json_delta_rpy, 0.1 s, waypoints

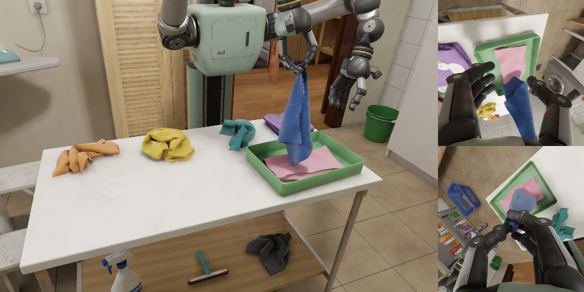R 652 -52 1133, 23 23 -95, -53 -78 -32, 3, tips 0 -6 143, 23 2 144, 0 15 147, -23 6 145. L 637 163 986, 21 -34 -92, 95 -17 28, 57, tips 0 38 145, 23 -36 147, 0 -36 146, -23 -36 147. Base. Camera 1327 -592 1374, -78 36 -51, 40 92 3

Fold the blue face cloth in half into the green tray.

{"right": {"position": {"x": -0.1, "y": -0.2, "z": 0.4}, "rotation": {"roll": 0.1, "pitch": -0.1, "yaw": -0.2}, "grip": 0.00, "thumb": {"thumb_x": 0.0, "thumb_y": 6.9, "thumb_z": -3.0}, "index": {"index_x": 0.0, "index_y": -0.1, "index_z": 0.0}, "middle": {"middle_x": 0.0, "middle_y": -9.4, "middle_z": -3.6}, "ring": {"ring_x": 0.0, "ring_y": -2.1, "ring_z": -1.0}}, "left": {"position": {"x": -16.6, "y": -11.6, "z": 2.3}, "rotation": {"roll": 5.9, "pitch": -7.7, "yaw": -9.2}, "grip": 0.39, "thumb": {"thumb_x": 0.0, "thumb_y": -4.4, "thumb_z": 0.0}, "index": {"index_x": 0.0, "index_y": 2.2, "index_z": 0.0}, "middle": {"middle_x": 0.0, "middle_y": 1.9, "middle_z": 0.0}, "ring": {"ring_x": 0.0, "ring_y": 1.9, "ring_z": 0.0}}, "base": {"forward": -0.1, "left": 0.7, "turn_left": 0.0}}
